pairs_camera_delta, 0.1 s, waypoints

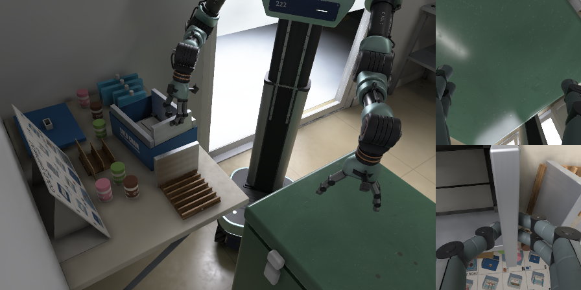R -162 -88 1265, -25 88 39, 68 45 -58, 12, tips 0 -14 145, 12 15 146, -12 15 146. L 353 141 967, -7 75 66, -96 -23 16, 126, tips 0 75 145, 12 -74 147, -12 -74 147. Base. Camera 1806, 7 -75 -66

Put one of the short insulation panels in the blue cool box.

R: position x=-1 y=+24 z=+19 rotation rx=+2.2 ry=-1.1 rz=+2.1 grip=-12 thumb thumb_x=+0 thumb_y=+21 thumb_z=-10 index index_x=+0 index_y=-16 index_z=-7 middle middle_x=+0 middle_y=-17 middle_z=-7 | L: position x=+0 y=+0 z=+0 rotation rx=+0.0 ry=+0.0 rz=+0.0 | base forward=+0 left=+0 turn_left=+0.0
